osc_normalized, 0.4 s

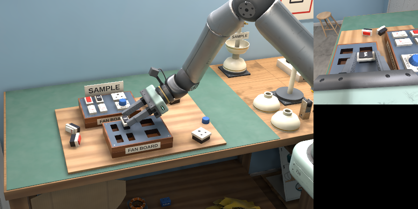R 549 -356 881, 88 1 -48, 1 -100 0, 45. Base. Camera 806 706 1578, -27 -82 -51, -95 30 2

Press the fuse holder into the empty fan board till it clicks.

[0.003, 0.002, -0.037, 0.000, 0.000, 0.000, 0.37, 0.000, 0.000, 0.000]
